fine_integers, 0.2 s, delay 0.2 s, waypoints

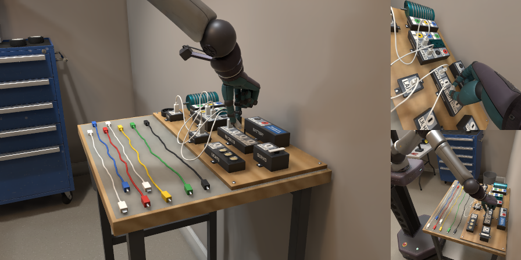R 697 -69 902, 1 -1 -100, 83 56 0, 2, tips 15 35 124, 16 59 126, 7 45 63, -10 42 56, -22 42 51. Base. Camera 265 -842 1190, 36 87 -34, 92 -39 -2
69749,-6948,90213,14695,27664,-15,207,1481,3478,12436,1562,5871,12602,687,4498,6270,-1038,4246,5564,-2199,4182,5078,0,0,0

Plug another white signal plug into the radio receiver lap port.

70061,-6241,90530,19101,27520,2621,0,1601,4574,12109,1759,4657,12197,685,4495,6254,-1064,4226,5572,-2124,4086,5136,-14,16,5
